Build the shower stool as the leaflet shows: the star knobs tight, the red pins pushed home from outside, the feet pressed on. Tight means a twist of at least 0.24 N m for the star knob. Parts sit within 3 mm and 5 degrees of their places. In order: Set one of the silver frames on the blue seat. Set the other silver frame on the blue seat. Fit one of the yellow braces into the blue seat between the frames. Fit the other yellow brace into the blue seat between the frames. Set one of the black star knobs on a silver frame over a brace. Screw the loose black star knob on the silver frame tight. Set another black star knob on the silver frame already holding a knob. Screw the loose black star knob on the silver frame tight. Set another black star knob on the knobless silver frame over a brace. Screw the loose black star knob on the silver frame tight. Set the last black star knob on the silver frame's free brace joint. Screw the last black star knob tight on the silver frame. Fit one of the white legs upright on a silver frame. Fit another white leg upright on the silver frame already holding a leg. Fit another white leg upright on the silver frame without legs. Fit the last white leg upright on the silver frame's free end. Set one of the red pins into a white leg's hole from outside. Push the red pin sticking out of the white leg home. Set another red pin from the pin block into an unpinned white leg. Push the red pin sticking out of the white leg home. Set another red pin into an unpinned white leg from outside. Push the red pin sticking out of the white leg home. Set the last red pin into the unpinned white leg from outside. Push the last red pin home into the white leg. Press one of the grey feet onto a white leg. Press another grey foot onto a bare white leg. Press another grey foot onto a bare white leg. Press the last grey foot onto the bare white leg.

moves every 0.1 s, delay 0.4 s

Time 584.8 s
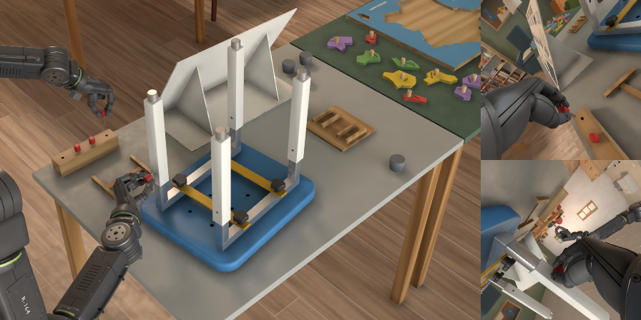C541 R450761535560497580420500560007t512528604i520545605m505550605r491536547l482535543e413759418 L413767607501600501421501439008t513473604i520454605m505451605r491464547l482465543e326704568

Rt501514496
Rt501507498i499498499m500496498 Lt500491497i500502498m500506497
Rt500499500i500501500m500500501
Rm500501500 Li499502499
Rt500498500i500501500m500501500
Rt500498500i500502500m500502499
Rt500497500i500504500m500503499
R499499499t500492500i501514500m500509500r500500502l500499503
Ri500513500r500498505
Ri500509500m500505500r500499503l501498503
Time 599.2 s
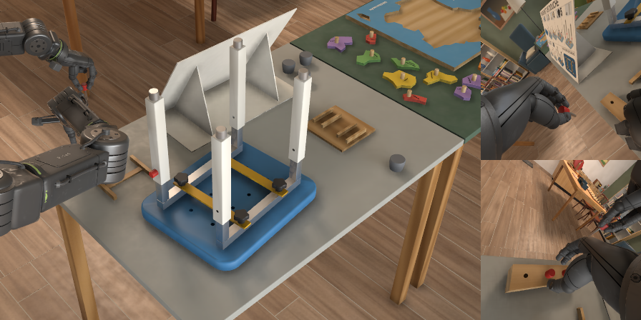C541 R396778592500600500487500599037t513514605i520564606m505563605r492534555l482533550e435715504 L400757622501600501421501439008t513473604i520454605m505451605r491464547l482465543e317699570

R500505499t500505500i500493500m500495500
Rt500505500i500493500m500495500
Rt499505500i500493500m500495500
R500500498t499505500i500492499m500495500
Rt500506500m500494500
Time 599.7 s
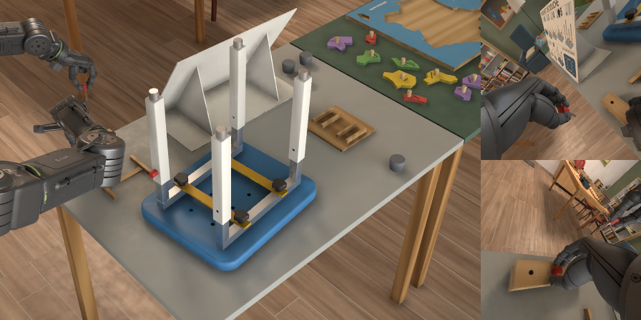C541 R396783592500600500486500599021t513521605i520553606m505556605r492534555l482533550e433718504 L400757622501600501421501439008t513473604i520454605m505451605r491464547l482465543e317699570

Rt500502499i499497499m500499499
Rt501508497i498496498m500497498l500500499
Rt501513495i498493497m500494496r500500498l500500498
Rt502516495i498492497m499492497
Ri498492497r500500497l501500498
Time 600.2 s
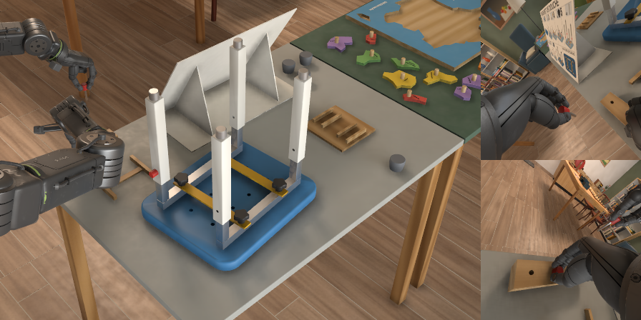C541 R396783592500600500486500599009t512526605i521545606m505550606r492534555l482533550e433718504 L400757622501600501421501439008t513473604i520454605m505451605r491464547l482465543e317699570

Rm499492497l501500498
Rr500500498
R501494499m500492496r500500498l500500498
R501484499
R500473499t501514495r500500498l500500498
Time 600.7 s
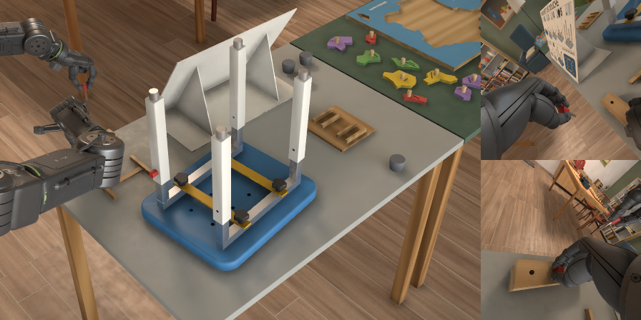C541 R396783592500600500486500599007t513528604i520544605m505550605r492533552l483533548e433718504 L400757622501600501421501439008t513473604i520454605m505451605r491464547l482465543e317699570

R500463498
R504458493
R510455485r500501499l500501499e527478493
R517459475e535479485
R523463466e540481478
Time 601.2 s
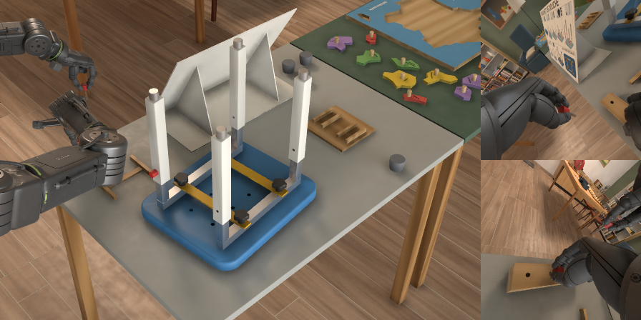C541 R396778592500600500486500599006t513528604i520544605m505549605r492533550l482533545e434717504 L400757622501600501421501439008t513473604i520454605m505451605r491464547l482465543e317699570

R523471465r499501499l500501499
R519478470
R513486480
hold
Rr500501499
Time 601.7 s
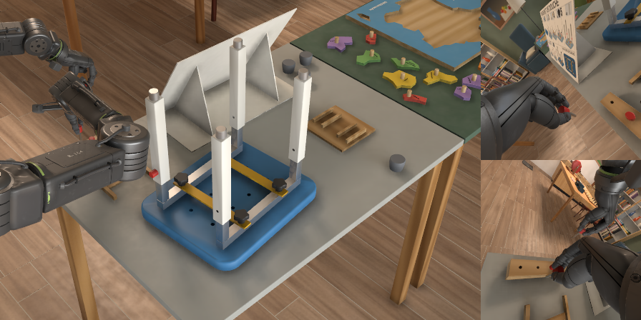C541 R402761584500600500486500599006t512528604i520544605m505550605r492534548l482534544e446709500 L400757622501600501421501439008t513473604i520454605m505451605r491464547l482465543e317699570

R500499498
hold
hold
B500501499
B501507494
